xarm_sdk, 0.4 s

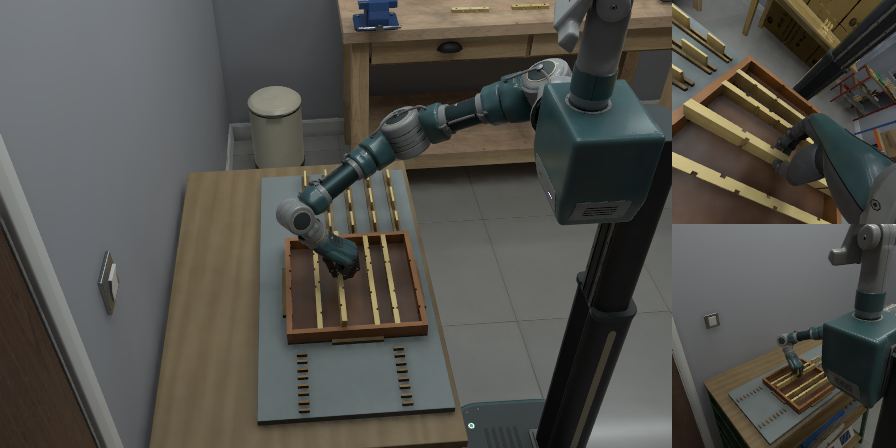R 507 -139 895, 3 0 -100, -100 3 -3, 7, tips 16 35 124, 25 56 126, 7 57 125, -10 43 56, -22 41 51. Base. Camera 562 1108 2147, -3 -75 -66, -100 6 -2
arm.set_servo_cartesian([507.4, -139.3, 894.7, -178.0, -0.1, -91.9])
arm.set_gripper_position(58)
arm.move_thumb(15.9, 34.7, 124.2)
arm.move_index(24.7, 55.6, 126.1)
arm.move_middle(7.1, 56.8, 125.1)
arm.move_ring(-10.4, 42.9, 55.6)
arm.move_little(-21.9, 41.4, 51.3)
base.move(0.0, 0.0, 0.0)

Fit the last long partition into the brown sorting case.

arm.set_servo_cartesian([508.9, -139.8, 891.6, -180.1, -0.2, -92.7])
arm.set_gripper_position(0)
arm.move_thumb(20.2, 55.6, 116.2)
arm.move_index(21.2, 43.2, 120.8)
arm.move_middle(6.1, 48.9, 121.2)
arm.move_ring(-10.6, 43.1, 55.2)
arm.move_little(-21.5, 41.4, 51.3)
base.move(-0.2, -0.2, 0.0)
